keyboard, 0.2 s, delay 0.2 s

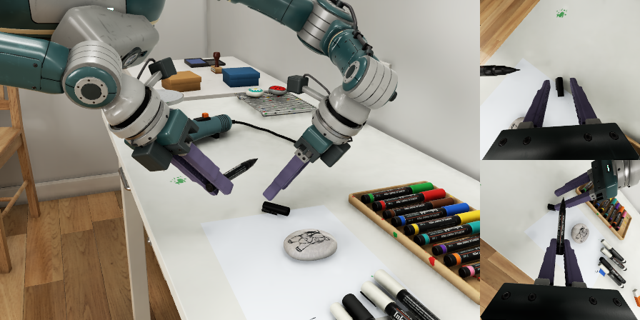R -29 287 614, 56 74 36, 77 -32 -55, 12. L 63 343 729, -49 82 29, 51 0 86, 38. Camera 390, 0 38 93, 100 0 0

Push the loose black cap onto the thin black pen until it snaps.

R> a4 r1 w5 k3 q8 l1 x12
